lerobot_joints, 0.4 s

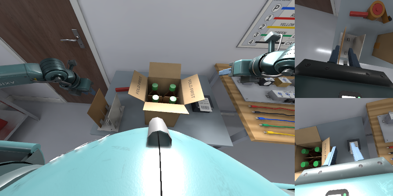R joints 80 78 -76 127 -121 65 51, 482 -304 397, 67 6 -74, 8 -100 -1, 44. L joints 104 75 -121 121 -113 60 53, 433 329 272, 36 0 -93, -1 -100 0, 28. Torso joints 484. Base. Head 5 52. Camera 104 6 685, 61 5 -79, 8 -100 0
{"right_j1.pos": 79.8, "right_j2.pos": 78.3, "right_j3.pos": -76.5, "right_j4.pos": 127.5, "right_j5.pos": -120.7, "right_j6.pos": 64.5, "right_j7.pos": 51.0, "right_grip.pos": 40, "left_j1.pos": 104.1, "left_j2.pos": 74.7, "left_j3.pos": -120.7, "left_j4.pos": 121.5, "left_j5.pos": -113.2, "left_j6.pos": 60.0, "left_j7.pos": 53.0, "left_grip.pos": 26, "t1.pos": 484.5, "forward.pos": 0.0, "left.pos": 0.0, "turn_left.pos": 0.0, "pan.pos": 4.6, "tilt.pos": 52.4}

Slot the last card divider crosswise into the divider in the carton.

{"right_j1.pos": 79.8, "right_j2.pos": 78.3, "right_j3.pos": -76.5, "right_j4.pos": 127.5, "right_j5.pos": -120.7, "right_j6.pos": 64.6, "right_j7.pos": 51.0, "right_grip.pos": 40, "left_j1.pos": 101.3, "left_j2.pos": 73.1, "left_j3.pos": -121.4, "left_j4.pos": 119.3, "left_j5.pos": -116.0, "left_j6.pos": 57.7, "left_j7.pos": 55.0, "left_grip.pos": 26, "t1.pos": 484.5, "forward.pos": 0.0, "left.pos": 0.0, "turn_left.pos": 0.0, "pan.pos": 4.6, "tilt.pos": 52.3}
